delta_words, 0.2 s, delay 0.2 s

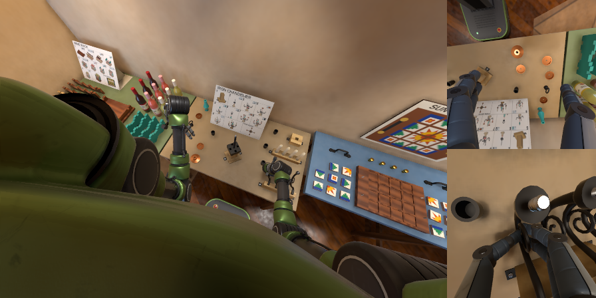R 317 988 279, 31 95 6, 85 -25 -47, 0, tips 0 -6 144, 12 6 146, -12 5 146. L -228 684 435, 3 100 -2, -82 4 56, 126, tips 0 75 145, 12 -74 147, -12 -74 147. Base. Camera 1828, 0 91 42, 100 0 0

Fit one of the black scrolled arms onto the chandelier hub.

R up 14t500512494i500487494m500489495 B500500500
